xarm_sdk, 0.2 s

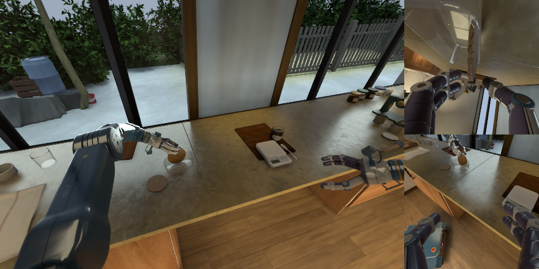R 689 -155 231, 6 82 -57, 100 -7 0, 105, tips 0 -62 145, 12 60 146, -12 60 146. L 672 469 107, 52 -66 -55, 69 69 -18, 34, tips 0 26 146, 12 -25 147, -12 -25 147. Camera 159 41 682, 70 38 -60, 47 -88 -1
right.set_servo_cartesian([688.6, -155.4, 230.6, 179.9, -55.1, 86.0])
right.set_gripper_position(707)
right.move_thumb(0.0, -61.6, 145.5)
right.move_index(11.5, 60.2, 146.2)
right.move_middle(-11.5, 60.4, 146.2)
left.set_servo_cartesian([671.8, 469.1, 106.8, -161.3, 54.8, 150.4])
left.set_gripper_position(233)
left.move_thumb(0.0, 26.5, 145.7)
left.move_index(11.5, -25.1, 146.8)
left.move_middle(-11.5, -25.1, 146.5)

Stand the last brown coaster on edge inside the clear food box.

right.set_servo_cartesian([688.1, -155.6, 231.0, 179.8, -55.2, 86.1])
right.set_gripper_position(708)
right.move_thumb(0.0, -61.9, 144.8)
right.move_index(11.5, 60.2, 146.1)
right.move_middle(-11.5, 60.5, 146.1)
left.set_servo_cartesian([669.0, 467.3, 133.5, -166.4, 54.4, 142.8])
left.set_gripper_position(234)
left.move_thumb(0.0, 26.7, 145.2)
left.move_index(11.5, -25.2, 146.9)
left.move_middle(-11.5, -25.1, 146.6)
